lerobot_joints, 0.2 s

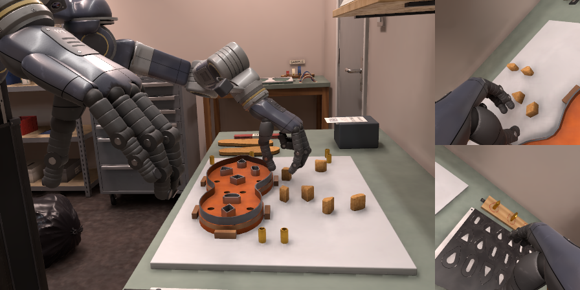R joints 85 69 -48 102 71 -97 2, 418 -443 215, 0 0 -100, 100 0 0, 96, tips 15 -12 123, 21 106 124, 4 106 125, -13 107 122, -28 104 102. L joints 27 70 -81 94 41 -76 53, 547 45 75, 0 0 -100, -98 20 0, 28, tips 15 -25 124, 24 -68 125, 6 -68 125, -10 -40 66, -21 -39 60. Torso joints 572. Base. Camera 593 -780 331, -20 95 -24, 98 20 -6
{"right_j1.pos": 84.9, "right_j2.pos": 69.1, "right_j3.pos": -47.9, "right_j4.pos": 102.5, "right_j5.pos": 71.4, "right_j6.pos": -96.6, "right_j7.pos": 1.9, "right_grip.pos": 100, "right_thumb_x.pos": 14.9, "right_thumb_y.pos": -12.0, "right_thumb_z.pos": 123.1, "right_index_x.pos": 21.1, "right_index_y.pos": 105.6, "right_index_z.pos": 124.2, "right_middle_x.pos": 3.9, "right_middle_y.pos": 106.3, "right_middle_z.pos": 125.3, "right_ring_x.pos": -12.5, "right_ring_y.pos": 106.7, "right_ring_z.pos": 121.6, "right_little_x.pos": -28.1, "right_little_y.pos": 104.3, "right_little_z.pos": 102.2, "left_j1.pos": 27.1, "left_j2.pos": 69.8, "left_j3.pos": -81.1, "left_j4.pos": 93.6, "left_j5.pos": 40.9, "left_j6.pos": -76.3, "left_j7.pos": 53.2, "left_grip.pos": 29, "left_thumb_x.pos": 14.9, "left_thumb_y.pos": -25.4, "left_thumb_z.pos": 124.2, "left_index_x.pos": 23.6, "left_index_y.pos": -68.1, "left_index_z.pos": 125.3, "left_middle_x.pos": 6.4, "left_middle_y.pos": -68.4, "left_middle_z.pos": 125.1, "left_ring_x.pos": -9.9, "left_ring_y.pos": -40.0, "left_ring_z.pos": 66.3, "left_little_x.pos": -20.9, "left_little_y.pos": -39.5, "left_little_z.pos": 59.8, "t1.pos": 571.9, "forward.pos": 0.0, "left.pos": 0.0, "turn_left.pos": 0.0}

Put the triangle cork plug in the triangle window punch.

{"right_j1.pos": 85.0, "right_j2.pos": 68.8, "right_j3.pos": -48.0, "right_j4.pos": 102.6, "right_j5.pos": 71.2, "right_j6.pos": -96.5, "right_j7.pos": 1.8, "right_grip.pos": 100, "right_thumb_x.pos": 14.9, "right_thumb_y.pos": -12.0, "right_thumb_z.pos": 123.1, "right_index_x.pos": 21.1, "right_index_y.pos": 105.6, "right_index_z.pos": 124.3, "right_middle_x.pos": 3.9, "right_middle_y.pos": 106.3, "right_middle_z.pos": 125.3, "right_ring_x.pos": -12.6, "right_ring_y.pos": 106.7, "right_ring_z.pos": 121.6, "right_little_x.pos": -28.2, "right_little_y.pos": 104.3, "right_little_z.pos": 102.2, "left_j1.pos": 17.0, "left_j2.pos": 70.5, "left_j3.pos": -79.0, "left_j4.pos": 85.1, "left_j5.pos": 34.6, "left_j6.pos": -85.8, "left_j7.pos": 70.1, "left_grip.pos": 29, "left_thumb_x.pos": 15.0, "left_thumb_y.pos": -25.2, "left_thumb_z.pos": 124.3, "left_index_x.pos": 23.7, "left_index_y.pos": -68.5, "left_index_z.pos": 125.5, "left_middle_x.pos": 6.4, "left_middle_y.pos": -68.6, "left_middle_z.pos": 125.3, "left_ring_x.pos": -10.0, "left_ring_y.pos": -40.0, "left_ring_z.pos": 66.7, "left_little_x.pos": -20.6, "left_little_y.pos": -39.5, "left_little_z.pos": 60.0, "t1.pos": 573.2, "forward.pos": -0.1, "left.pos": 0.2, "turn_left.pos": 0.0}
